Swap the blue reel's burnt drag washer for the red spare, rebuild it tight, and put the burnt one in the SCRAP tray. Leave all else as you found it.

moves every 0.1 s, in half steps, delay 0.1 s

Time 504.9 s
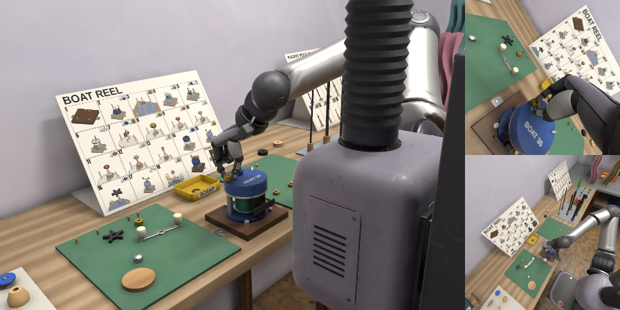C521 R495580437500600500419500558005t512527604i513551606m506537558r492534552e585518443

hold
Rm500500497r500500498
R499498498500502500500
R499498498500514500500
R499498498502528499500m500501498r500501498
R499498498502538499500
R499498498500542500500
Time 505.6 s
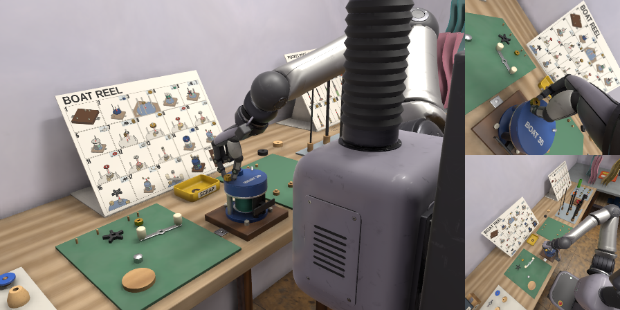C521 R495580437500600500423500564005t512527604i513551606m506537554r492534549e583516443

R499498498500544500500t502512497i502486495r500501499
R499498498500544500500t504514496i503485494
R499498498500544500500r500501500
R500498496500540500500e461478486
R500498496500528500500
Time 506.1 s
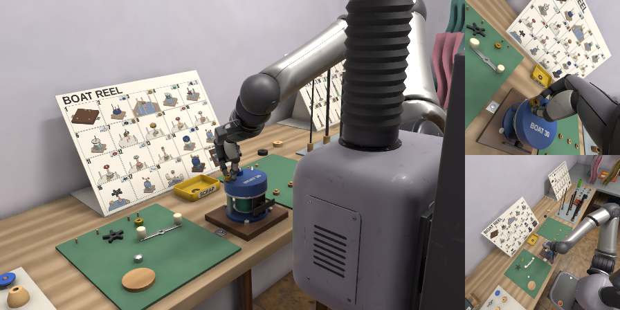C521 R495580437500600500447500585005t511527604i514550605m506538553r492536547e575508439

hold
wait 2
Rt504511497i501489496
Rt501504499i500496499
Rt500499500i500501500
Rt500498500i500502500
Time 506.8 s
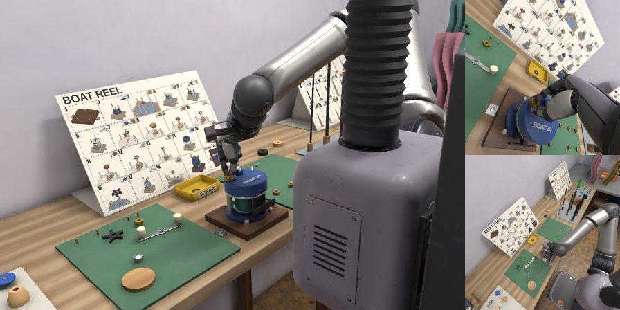C521 R495580437500600500458500591005t510527604i514552606m506538553r492536547e572507437

Rt500496500i500503500
Rt500496500i500503500
Rt501496500i499504500m500499504r500499504
Rt502498500m500498506
Ri499501500m499499507r500499505
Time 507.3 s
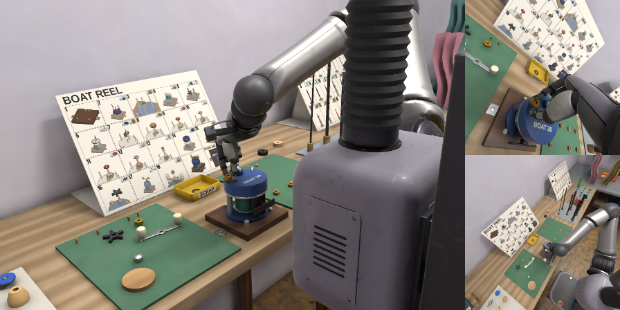C521 R495580437500600500458500591012t511522604i513556606m506537555r492535549e572507438

Rm499500505r500499504
R497500499500496500500r500499504
R497500499500472500500m500500502
R497500499500444500500m500500502
R500498500500422500500
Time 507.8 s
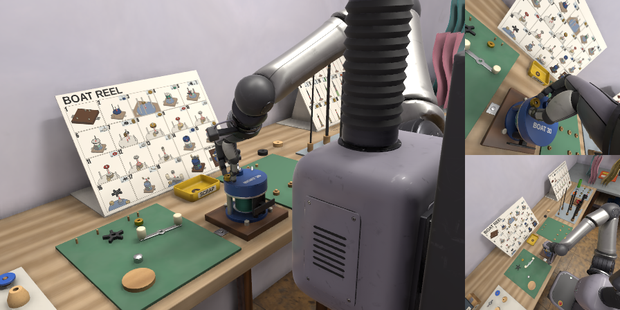C521 R495580437500600500450500587013t512521604i513557606m505536561r492534555e573507438

R500498500500420500500e572562531
R499498498500442500500
hold
hold
hold
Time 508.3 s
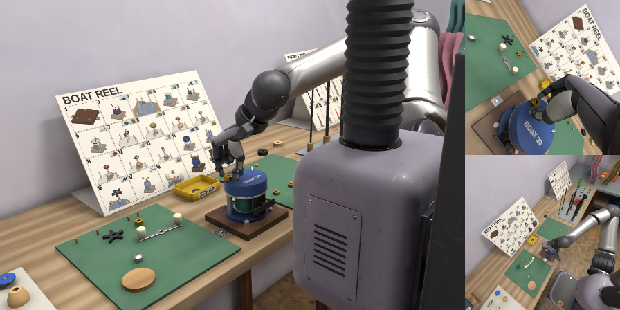C521 R495580437500600500419500558013t512521604i513557606m505536562r492534555e585517443

hold
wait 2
R497500499t500505500i500493500
hold
Ri500492499
Rt500504500i500497499
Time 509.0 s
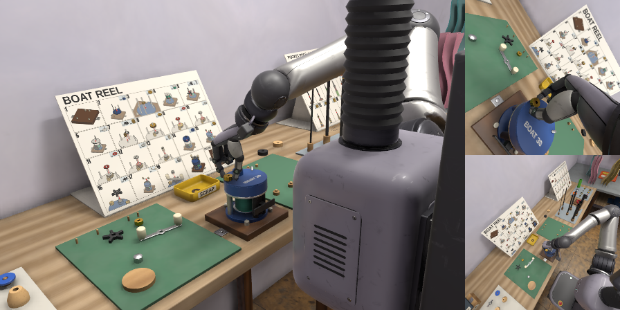C521 R495580437500600500419500558008t512524604i513553606m505536562r492534555e585517443

Rt501505499i501493498
Rt501510497i502488496m500500498r500500498
Rt502514495i503483494m500500497
R498500496500502500500i503484494r500500497
R498500496501514502500t502514495i503484494m500500497
R498498496503528501500m500500497r500500498
R498498496502538499500t503514496r500500498
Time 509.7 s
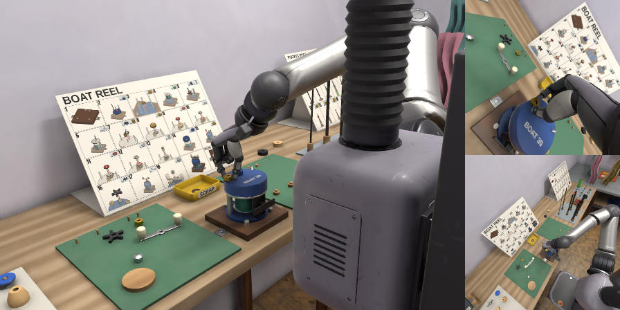C521 R495581437500600500421500562005t511526604i514550606m505536559r492534552e584517443

R498498496500542500500m500500497r500500498
R499498498500544500500
R501498497500544500500t505514496m500500497r500500498
R501498497500544500500t505512497i501487496r500501498e459474485
R501500497500542500500t505508498i500491497
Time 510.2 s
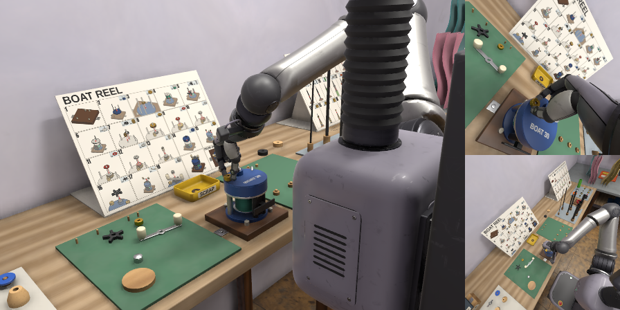C521 R495580437500600500444500583005t511526604i514550606m505536555r492534549e577510440

R499500498500528500500t504506499i500492498m500501499
Rm500501500r500501500
Ri501492498
Rt503507498m500500501
hold
hold
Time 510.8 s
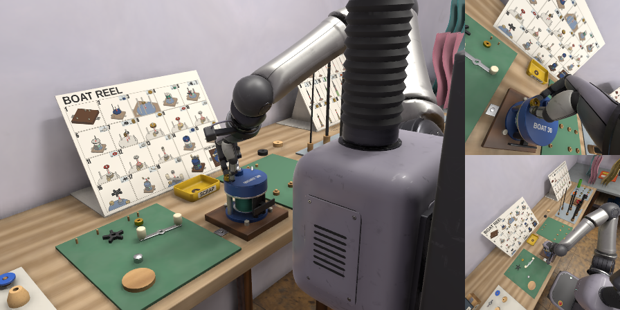C521 R495580437500600500458500591006t512525604i513551606m505537554r492535548e572507438

hold
Rt501504499i500496499
Rt500500501i500499500
Rt500498500i500502500
Rt501497500i500503500
Rt501496499i500504499
Rt500496500i499506500m500500502r500499502
R499498498t500499500i500504500r500499504
Ri500502500m500498504r500499505
R499498498500476500500m500498504r500499505
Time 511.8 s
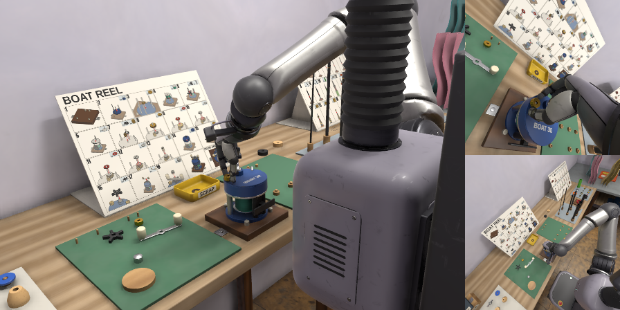C521 R495581437500600500458500591015t512520604i513557606m505537556r492535550e571507438

R499500498500434500500t500501500
R499500498500396500500m500500502e594578540
R499500498500376500500m500500502
R497498499501374502500e582602537
R496498500501376502500m500501501e556602536
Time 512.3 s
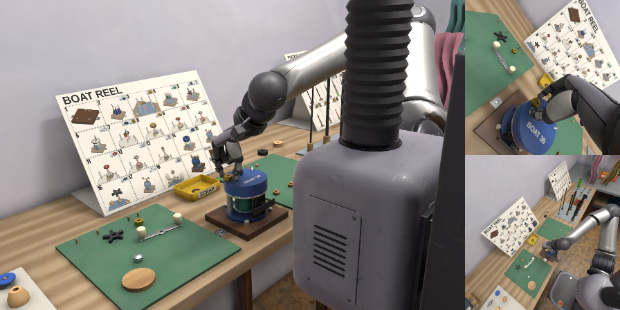C521 R495581437501600499419501559012t513521604i513558606m505535560r492534555e584517443

R496498500501388502500m500501501
R498498501501424502500
Rm500501501
Rm500501501
hold
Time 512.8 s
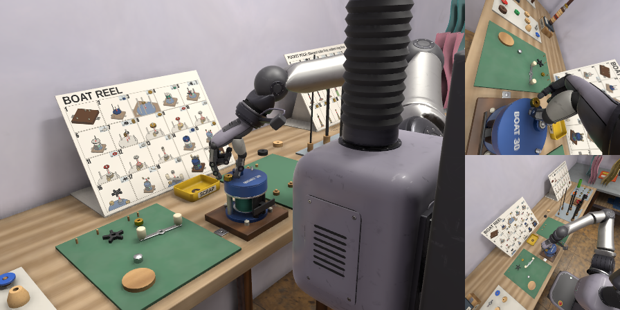C521 R495580437500600500400500493013t513521604i513558606m505536561r492534555e591531449

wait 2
Rt500501500i500498500
Rt500505500i500494500
Ri500494500
Rt500505500i500493500
Ri500496500
Rt500505499i501493498
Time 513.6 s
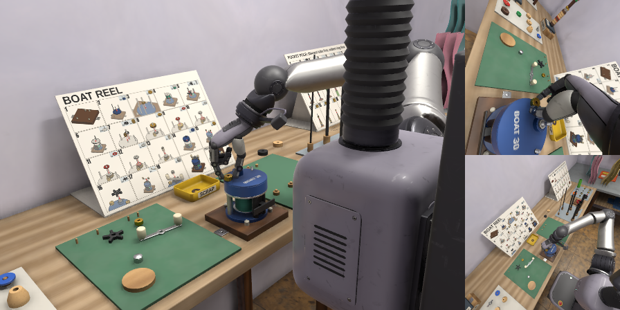C521 R495580437500600500400500492007t513525605i513553606m505537562r492534555e591531449

Rt501510497i502488496m500500497r500500498
Rt502514495i503484494
R499500498500502500500t501514495r500500497
R499500498500514500500t501515495i503484494m500500497
R499498498500528500500r500500498
R499498498500538500500m500500497r500500498
R499500498500542500500e497484495
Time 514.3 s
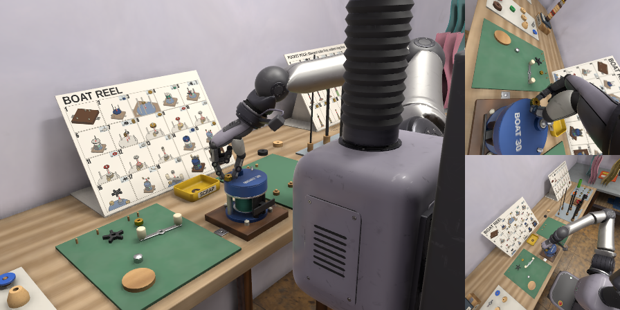C521 R495580437500600500400500502005t512526604i514551606m505537558r492534551e591531448

R501500497502542499500m500500497r500500498
R499498498502542499500
R499498498502544499500t504515495m500500498r500501498
R500498500500542500500
R500498500501528502500t506515495m500501498
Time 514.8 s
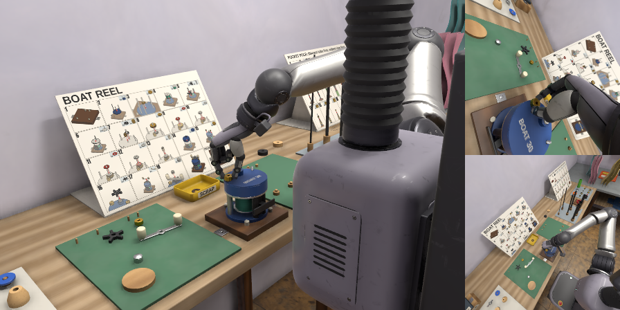C521 R495580437500600500406500534005t510526604i515551606m506537554r492534549e590526447

R500500500500514500500
Rr500501499
R499498498500502500500
hold
hold
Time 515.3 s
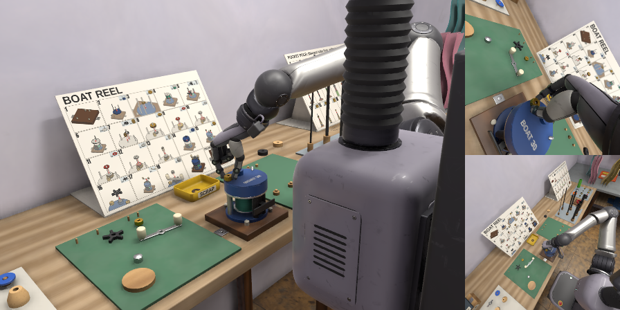C521 R495580437500600500410500543005t512526604i515551606m506538553r492535547e588523446

R499500498500514500500
R499500498500526500500t506515495r499501499
R501500497500536500500
R499498498500538500500
R499498498500528500500
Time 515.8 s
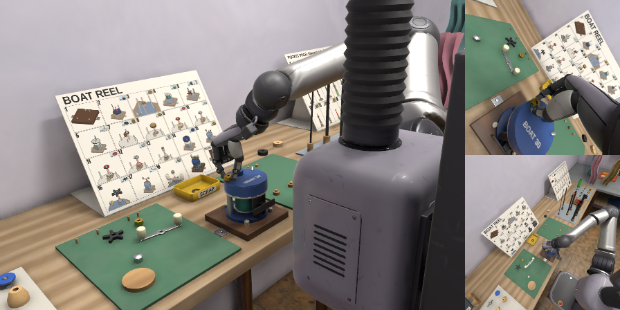C521 R495581437500600500417500556005t513526604i514551606m506538553r491536547e586520445

hold
hold
hold
hold
R499500498502514499500
R499500498501526497500e475484495
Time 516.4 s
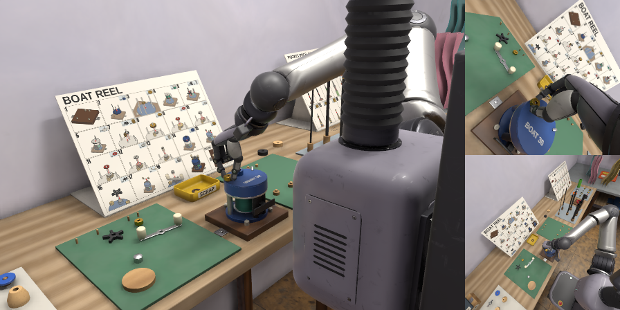C521 R495580437499600500423500564006t513526604i514551606m506538553r491537546e584518444

R498498496499536498500
R499498498500538500500
R499498498500528500500
hold
hold
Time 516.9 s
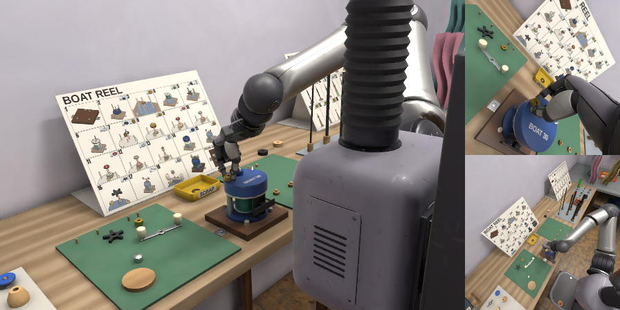C521 R495580437500600500439500579006t513526604i515551606m506538553r491537546e578513442

Rt506515495
hold
R499500498500502500500
R499500498500514500500
R499500498500526500500
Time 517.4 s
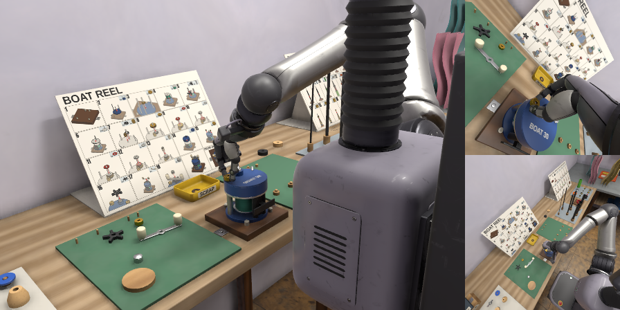C521 R495580437500600500441500580006t514526604i515551606m506538553r491537546e577513442

R498498496500536500500
R498498496500538500500
R499498498502528499500
hold
hold
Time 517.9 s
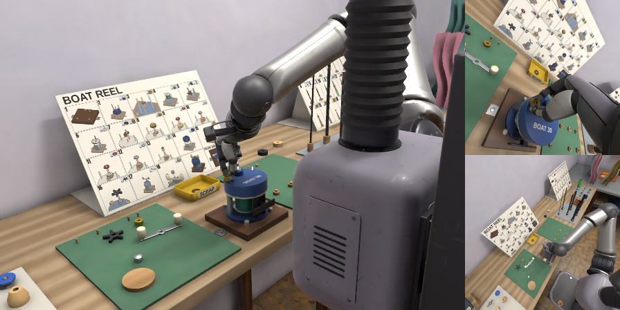C521 R495580437500600500460500592006t514526604i515551606m506538553r491537546e571508439

hold
R499500498500514500500
R499500498500528500500e475492495
R499500498500538500500
R499498498500538500500
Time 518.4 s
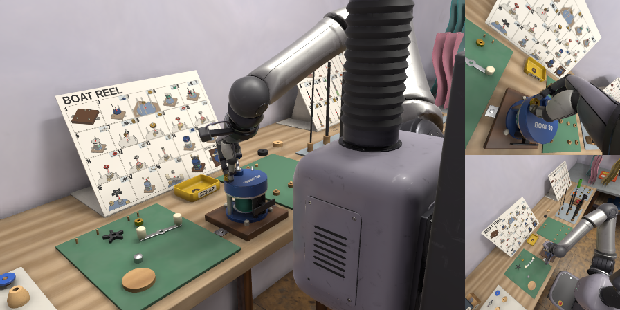C521 R495581437500600501468500595006t514526604i515551606m506538553r491537546e569507438

R499498498500526500500
hold
hold
hold
Rt504512497i500489496
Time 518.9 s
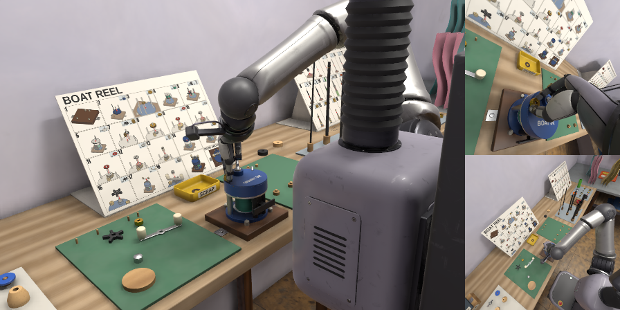C521 R495580437500600500485500599006t514526604i515551606m506538553r491537546e564505436

Rt502504499i500496499
Rt500499500i500501500
Rt500498500i501502500
R501500497t500497500i500503500
Rt500496500i500504500
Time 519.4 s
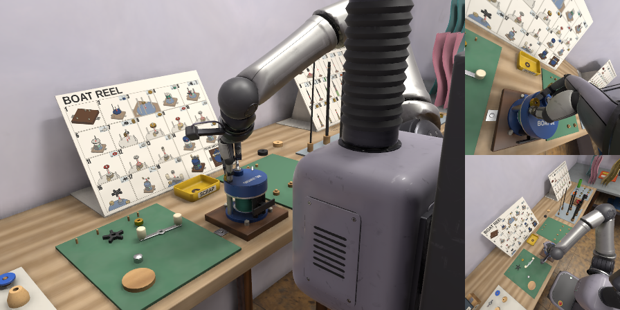C521 R495580437500600500485500599009t513524605i514553606m506538553r491537546e564505436

hold
Rt500499500i500503500m500499502r500499502
Ri499502500m500500505r501498505
Rm500500506r501498506
R499498498500494500500m500500505r501498506
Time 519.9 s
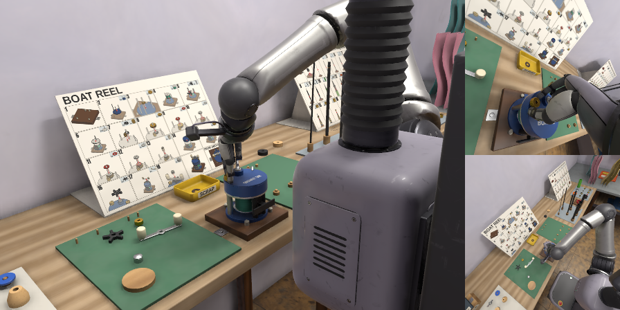C521 R495581437500600500485500599014t513521605i514557606m506537556r491535550e564505436

R497498499500454500500i499500499m500500504r500499504
R497500499500410500500m500499503r500500503e586548537
R500500500500378500500t499500500m500499503
R500498500500368500500m500500502
R497498499501370502500m500500501
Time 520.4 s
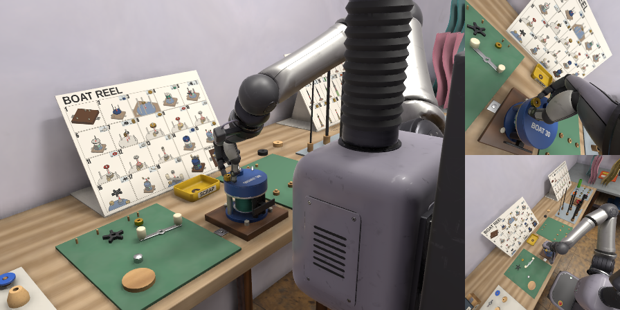C521 R495581437501600500437501578013t513521605i513557605m506536561r492534555e576512441

R496498497501374502500e577594528
R497500499501378502500
R496498500501380502500e522570525
R496498502501380502500
R497498499501378502500
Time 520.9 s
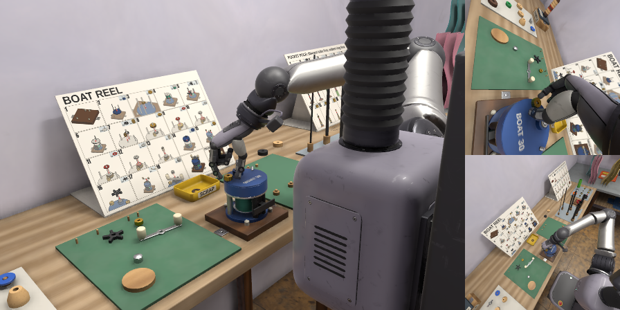C521 R495581437501600500400501496013t512521605i513557605m506537562r492534555e591530448

R499498498500376500500e452524529
R498498496500370500500
R498498496498366501500
R496500497498362501500
R498500496498374501500
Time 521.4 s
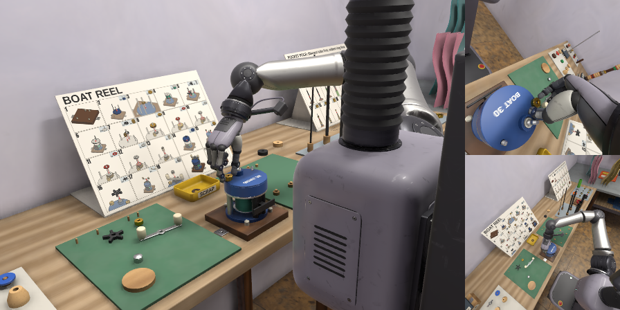C521 R495580437501600501446501416012t513522604i513557605m506537562r492534555e580535454

R498500496498416501500
hold
hold
hold
hold
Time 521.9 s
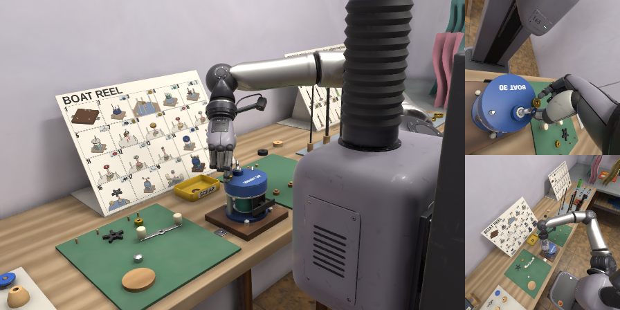C521 R495581436500600500491500400013t512521605i513557605m506537562r492534555e567534456

R496498497t500505500i500495500
Ri501491501
R497496499t500505500i500495500
Rt500501500i500494500
R499498498t500504499i500495498
